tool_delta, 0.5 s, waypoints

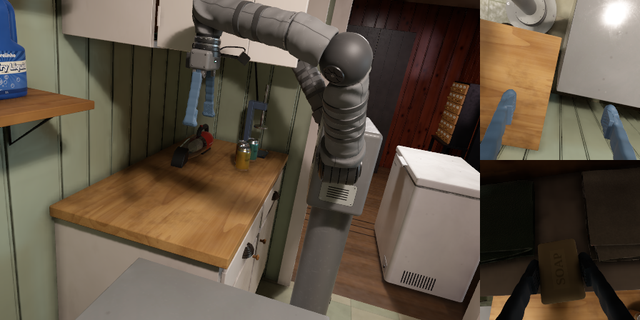R -158 -30 1409, -63 77 12, 19 1 98, 54. L -77 183 849, 0 100 0, -23 0 -97, 124. Camera 579, 4 32 95, 99 -14 0

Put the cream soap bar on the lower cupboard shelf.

R506504538496499504490 L500500500500500500500
